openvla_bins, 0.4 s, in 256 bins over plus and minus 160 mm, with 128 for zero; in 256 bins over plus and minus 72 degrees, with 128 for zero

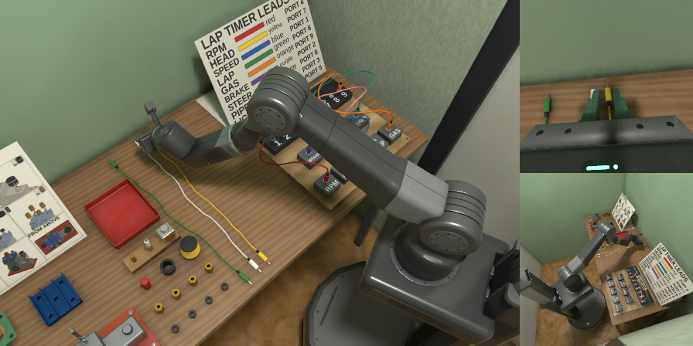R -328 -113 1265, -51 -13 85, 75 -54 37, 20. Base. Camera 1042, 1 -56 -83

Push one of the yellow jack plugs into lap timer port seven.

128 128 129 128 128 128 47 128 128 128
